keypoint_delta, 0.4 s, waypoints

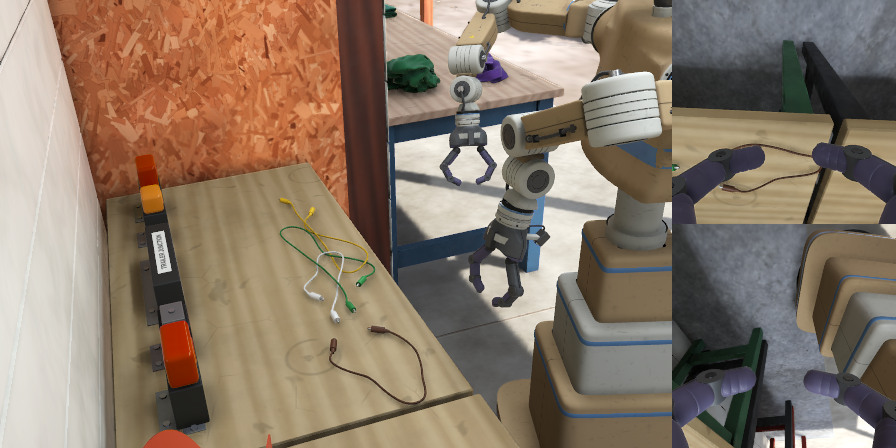R 285 756 1557, 0 93 -36, 100 0 2, 34, tips 0 -29 130, 0 22 131. L 219 716 1014, -28 95 -12, 39 0 -92, 34, tips 0 29 131, 0 -22 131. Base. Camera 1631, -3 48 88, 100 6 0

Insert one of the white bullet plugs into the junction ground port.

R501500502509500500490500500t500507499i500496499 L501499502496499508503499492t500493499i500503499 B560482584
